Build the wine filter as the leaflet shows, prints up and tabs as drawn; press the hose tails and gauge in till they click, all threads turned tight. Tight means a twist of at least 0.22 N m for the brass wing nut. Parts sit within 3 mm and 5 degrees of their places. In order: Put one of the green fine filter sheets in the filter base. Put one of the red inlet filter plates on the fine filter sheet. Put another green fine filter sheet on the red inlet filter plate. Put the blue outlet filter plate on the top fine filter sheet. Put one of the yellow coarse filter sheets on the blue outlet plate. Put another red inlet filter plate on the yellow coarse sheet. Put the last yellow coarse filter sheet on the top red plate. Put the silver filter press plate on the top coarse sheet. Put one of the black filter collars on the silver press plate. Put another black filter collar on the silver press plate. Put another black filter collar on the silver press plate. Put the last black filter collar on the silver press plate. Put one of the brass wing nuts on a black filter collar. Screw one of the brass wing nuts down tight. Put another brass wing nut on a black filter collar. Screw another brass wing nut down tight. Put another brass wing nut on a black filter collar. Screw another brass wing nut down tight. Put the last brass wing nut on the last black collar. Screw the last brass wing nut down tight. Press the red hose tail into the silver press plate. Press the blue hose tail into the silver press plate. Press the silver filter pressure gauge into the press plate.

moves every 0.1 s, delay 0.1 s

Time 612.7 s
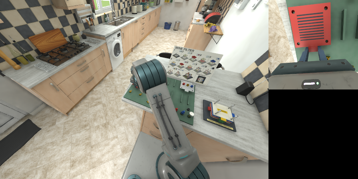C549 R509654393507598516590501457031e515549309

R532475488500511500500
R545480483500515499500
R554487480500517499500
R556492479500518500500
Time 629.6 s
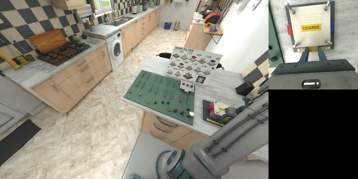C549 R656650314508598516590499457031e590534282

hold
hold
R500501500500500500513
hold
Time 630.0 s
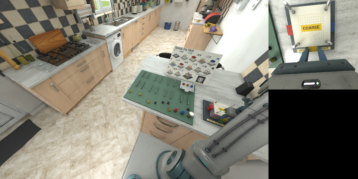C549 R656650314508598516590499457031e590534282

hold
hold
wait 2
R500489500
R500478500
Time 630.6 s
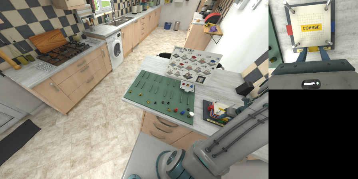C549 R656650314508598516590499457044e589534282

R499467502500499500500
R498465506499498500500
R494469517499495501500
R490477529498492501500
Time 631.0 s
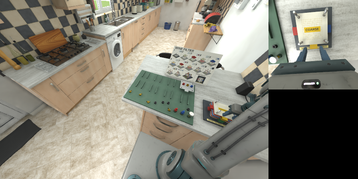C549 R656638316508598515591499459044e583530279

R485488541497489501500
R483496549497487501488
R482503552497487501500
R482507552497487501500
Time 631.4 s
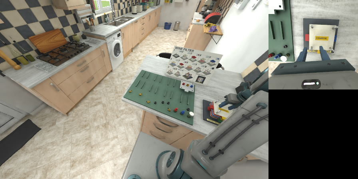C549 R650633332504599513596499474032e582533286

R482510552497487501500e501517530
R482510552497486501500e501519531
R483510552498486501500e501520531
R483510551498486500500e502521530
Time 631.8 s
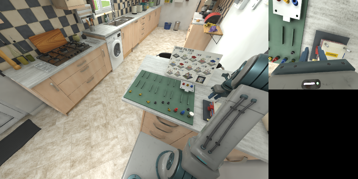C549 R643637353501600509600500492032e582540298

R483511551497487500500
R482511552497487500500
R482510552497487500500
R483510551498487500500
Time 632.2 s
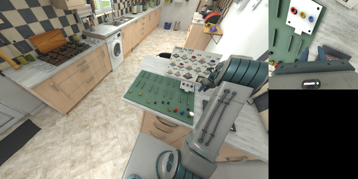C549 R636641374500600505599500510032e583550311

R483510549498487499500
R485510546498488499500
R487507537498490499500
R492505526498493500500
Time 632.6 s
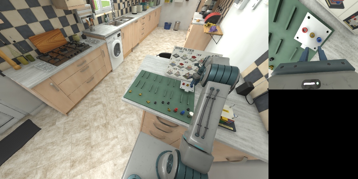C549 R629645393500600501596500527032e584564322

R496502513
hold
hold
hold
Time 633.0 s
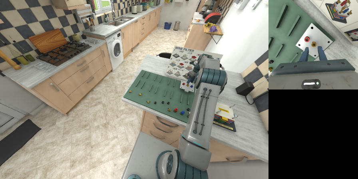C549 R627646398500600499595500532032e584568324

R500500500
R500501500
R500507501501499500500
R501515502
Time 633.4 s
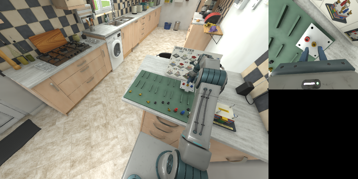C549 R627646398500600500595500532032e584568324

R502521502501499500500
R501521502
R500517501500499499500
R500512500
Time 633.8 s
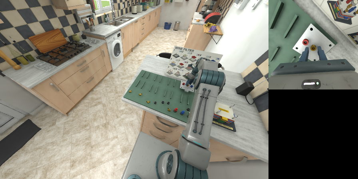C549 R628654399500600501594500533032e585571326

R500507500
hold
hold
R500499500500500500475
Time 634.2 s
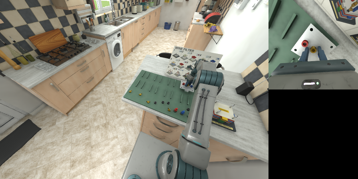C549 R628656399501600501594499534032e585572326

hold
hold
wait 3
R500490500
R500478500
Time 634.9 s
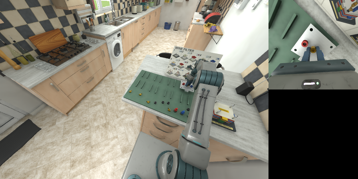C549 R628656399500600500594499534021e585572326

R501463499
R502455496
R508457488
R514463478
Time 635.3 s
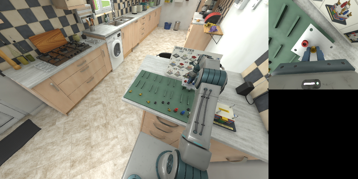C549 R628642398501600501594499534021e584565322

R521472466
R525479459
R528486455
R529491453e506479477
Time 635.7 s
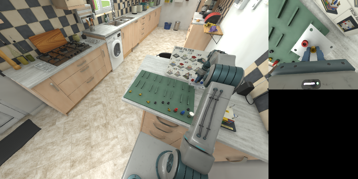C549 R637632384501600501594499534021e587555313

R529494453e507482478
R528496453e508484478
R528497453e510485478
R529498452499500501500
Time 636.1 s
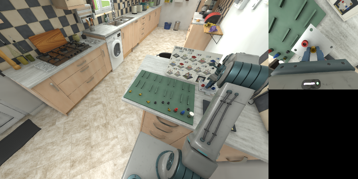C549 R649631366501600501594499534021e590548304

R529498453
R529498453
R527497455
R525497458
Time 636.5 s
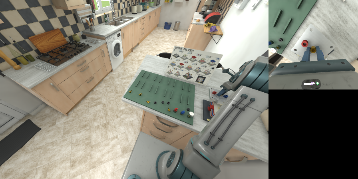C549 R660631347500600500594500534021e594544295

R520498467
R514498477
R507498488
hold
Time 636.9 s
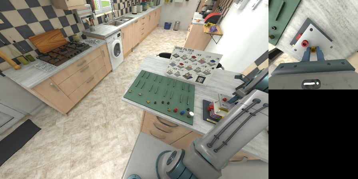C549 R668630335500600500594500534021e597543291

hold
hold
R499499499
R498500497
R496500496500500499500
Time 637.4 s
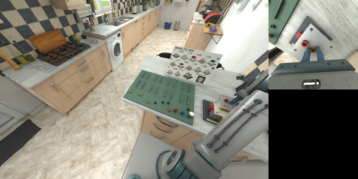C549 R668631334500600500594500534021e597543291

R496500495
R496499496
R496500495
R496500495
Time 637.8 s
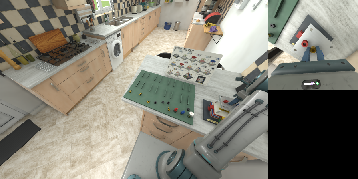C549 R666631333501600500594499534021e596542290

R496500495
R496500496
R497500496
R497500496
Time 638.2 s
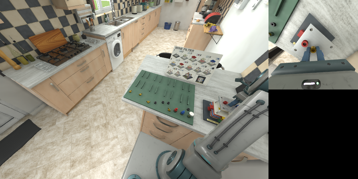C549 R665632331501600500594499534021e594540289

R497502497
R498503498
R499504499
R500504500
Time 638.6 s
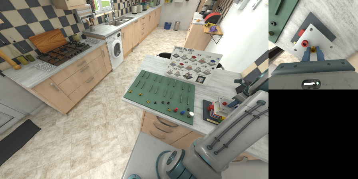C549 R664634330501600500594499534021e594540289

R500504500
R500504500
R499504499
R500503499
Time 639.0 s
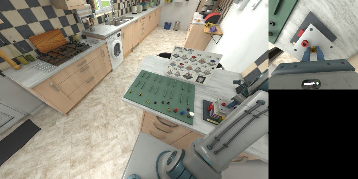C549 R664636330501600500594499534021e595541289

R500501500
hold
hold
R500505500
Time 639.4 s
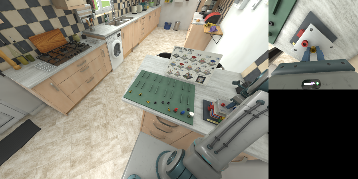C549 R664637330501600500594500534021e595541289

R500512500
R499516499
R500513499
R500509499
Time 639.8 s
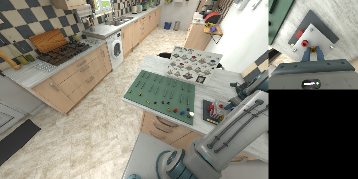C549 R664643330501600500594499534021e597543290

R500507499
hold
hold
hold
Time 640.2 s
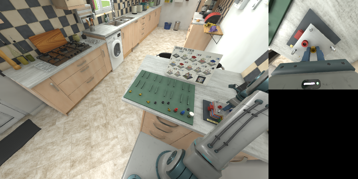C549 R664645330501600500594499534021e598543291

R500501500499500499510
hold
hold
hold
hold
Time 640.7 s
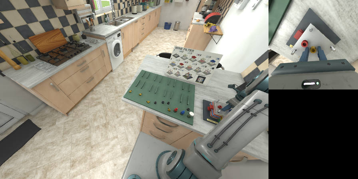C549 R664645330501600499594499534031e597544291

hold
R499488500
R498477500
R493472501501503500500
R485478502500507501500
R470489505500512501500
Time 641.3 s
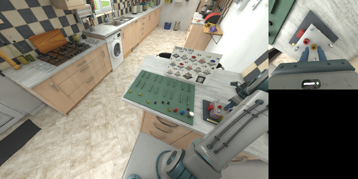C549 R663637330501600500595499531031e593540289

R458499506500516500500
R451507507500519500500e469486502
R451512506500520500500e471489504
R451516507500520501500
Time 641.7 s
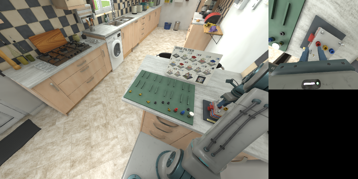C549 R646637333501600500600499509031e582534290

R450516506500520501500
R450515506500520500500
R451515507500520500500
R452516507500520500500
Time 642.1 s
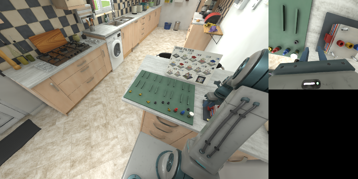C549 R626643335501600500598499481031e572531290

R455515507500519501500
R463512505500515501500
R474508503500511500500
R486504501
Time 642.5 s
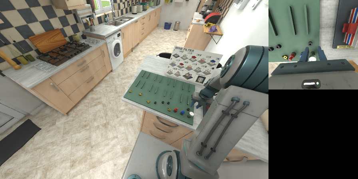C549 R610649337500600500591500458031e565530291

hold
hold
hold
hold
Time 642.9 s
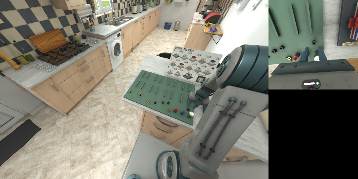C549 R607650338500600500590500456031e564530291

R502509501
R504519502
R505526502
R504526502
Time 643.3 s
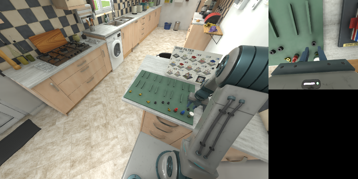C549 R608654338500600500590500456031e567533295

R502522500
R500516500
R500508500
hold
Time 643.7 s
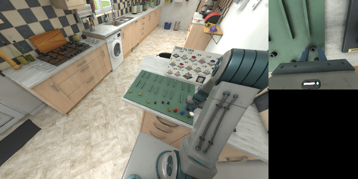C549 R609662338500600500590500456031e570536299

hold
R500500500501500500476
hold
hold
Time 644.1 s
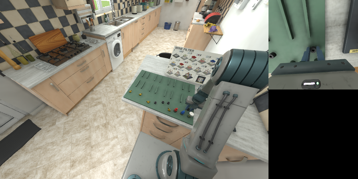C549 R609663338500600500590500456018e570536299

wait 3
R500490500
R502480500
R510471502
R521471504
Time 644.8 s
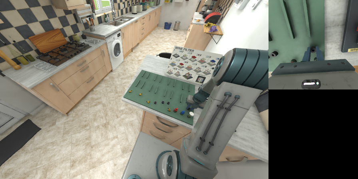C549 R609658338500600501590500456018e568533295

R535473507
R545476508
R551478509
R552479510e520513510
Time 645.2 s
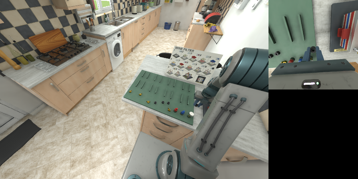C549 R624647341500600500590500456018e574534295

R552480510
R551481511
R550481510
R547483509
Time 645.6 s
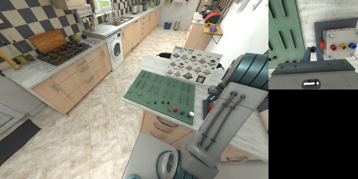C549 R645638345500600500590500456018e583541299

R537486507
R526490505
R513495503
hold
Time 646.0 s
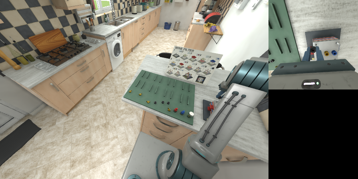C549 R658633348500600500590500456018e590546301

hold
hold
hold
R500500499
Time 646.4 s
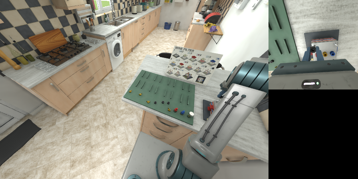C549 R659633348500600500590500456018e590546301

R500502497
R500503496
R499504495
R499504496
R500505497
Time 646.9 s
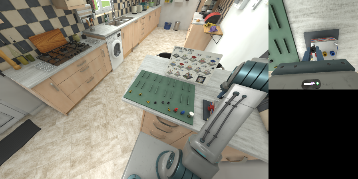C549 R658635347500600500590500456018e590545301

R500506498
R500506499
R500506499
R500506500
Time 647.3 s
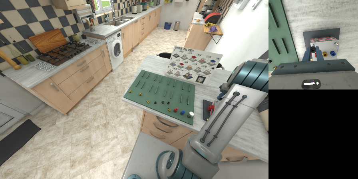C549 R658637346500600500590500456018e590546301

R500506500
R500506500
R500506500
R500506500
